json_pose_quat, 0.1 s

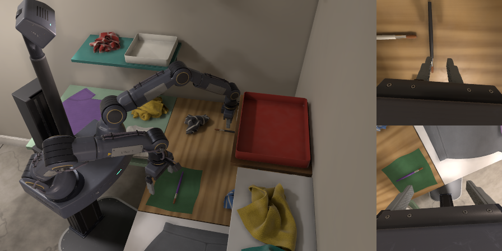R 444 41 1064, 0 0 -100, 0 -100 0, 110. L 413 670 836, 0 0 -100, 27 -96 0, 30. Base. Camera 998 -572 2154, -41 59 -70, 84 55 -2
{"right": {"position": [0.444, 0.041, 1.064], "rotation": [0.001, 1.000, 0.000, 0.000], "gripper": 0.110}, "left": {"position": [0.413, 0.670, 0.836], "rotation": [0.000, -0.991, -0.137, 0.002], "gripper": 0.030}, "base": [0.000, 0.000, 0.000]}

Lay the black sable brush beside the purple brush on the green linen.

{"right": {"position": [0.444, 0.041, 1.063]}, "left": {"position": [0.416, 0.687, 0.811], "rotation": [-0.001, -0.987, -0.162, 0.002]}}
